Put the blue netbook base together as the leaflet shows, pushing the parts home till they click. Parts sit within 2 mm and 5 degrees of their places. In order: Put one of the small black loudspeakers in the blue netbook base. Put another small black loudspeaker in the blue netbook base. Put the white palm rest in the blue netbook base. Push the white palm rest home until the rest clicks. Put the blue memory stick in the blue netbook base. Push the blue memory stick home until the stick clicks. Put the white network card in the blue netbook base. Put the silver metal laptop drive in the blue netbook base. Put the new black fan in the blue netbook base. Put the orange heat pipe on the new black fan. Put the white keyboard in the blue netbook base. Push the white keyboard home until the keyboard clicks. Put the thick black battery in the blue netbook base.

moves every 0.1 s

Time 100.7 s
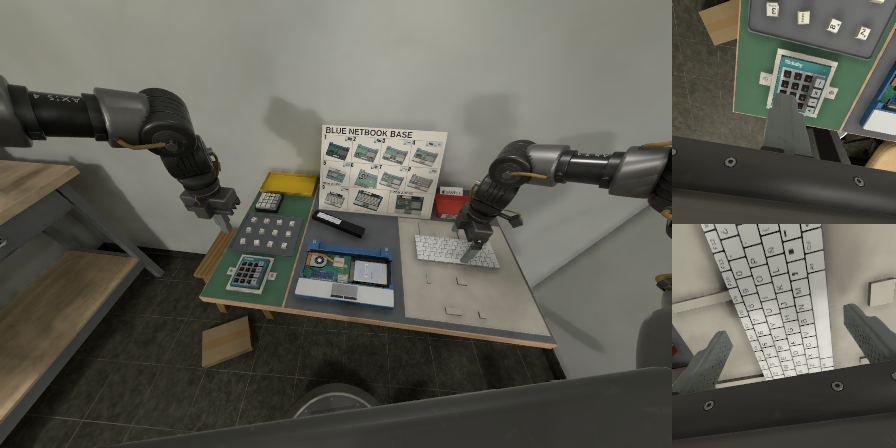C547 R593641361500600500486500401110e625544317 L424613354500600500599500486000e387518312

R500510500
R500517500
R500518500
R500514500
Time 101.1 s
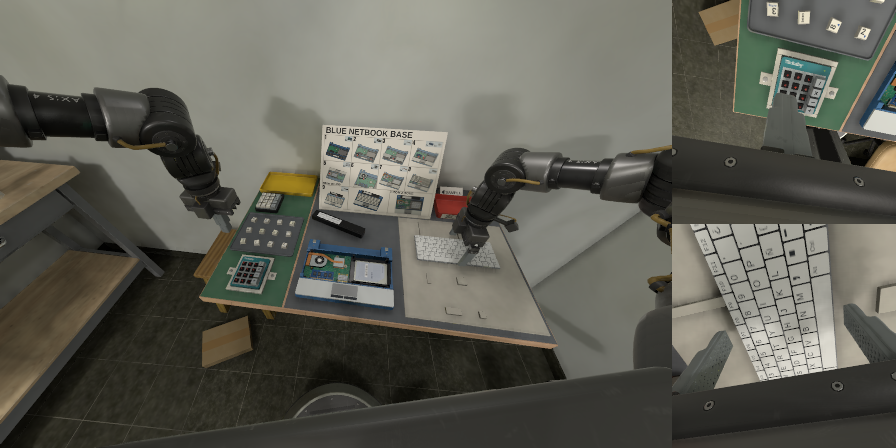C547 R593646361500600500486500401110e625547318 L424613354500600500599500486000e387518312

R500508499
hold
hold
hold
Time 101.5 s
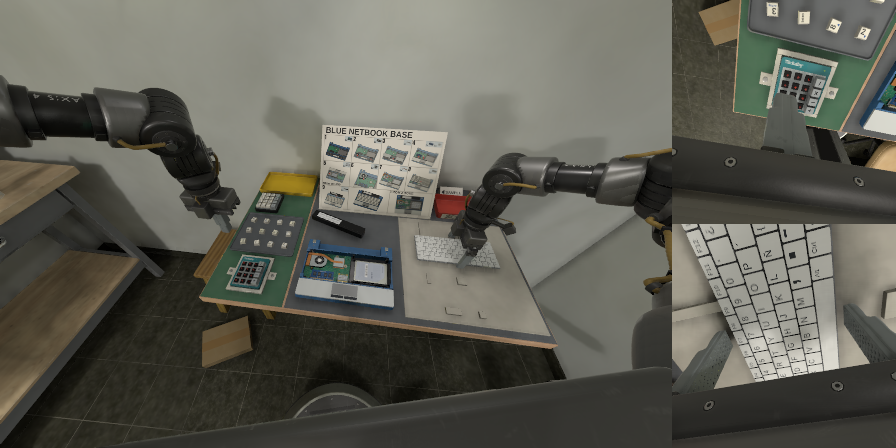C547 R593648361500600500486500401110e625549318 L424613354500600500599500486000e387518312

R500500500500500500460
R500500500500500500460
R499500500500500500460
R499499500500500500490
R500499500500500500490
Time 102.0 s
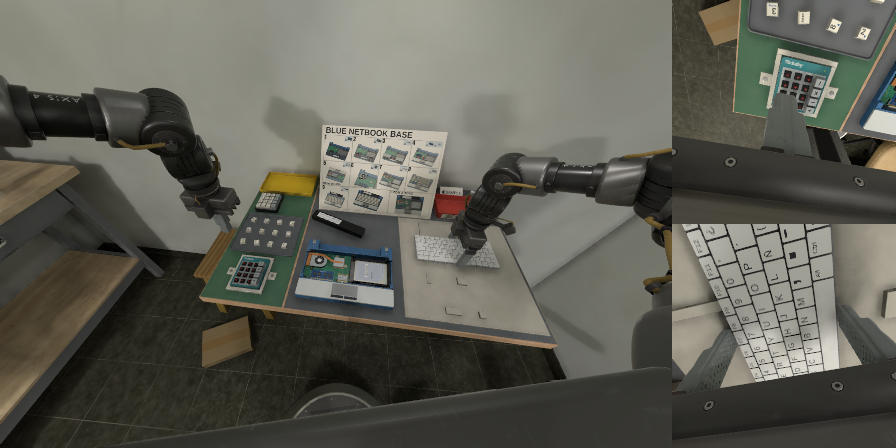C547 R593648361500600500486500401100e624549318 L424613354500600500599500486000e387518312

R500489500500500500490
R498477499
R484471497
R467475493e488485509
